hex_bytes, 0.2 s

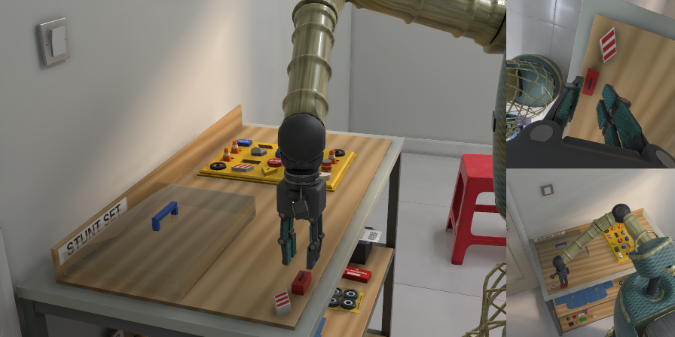R 72 631 1105, -1 100 0, -93 -1 38, 34. Camera 1512, -1 38 92, 100 3 0

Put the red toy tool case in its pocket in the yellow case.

8587D47FD8017F07D3B12
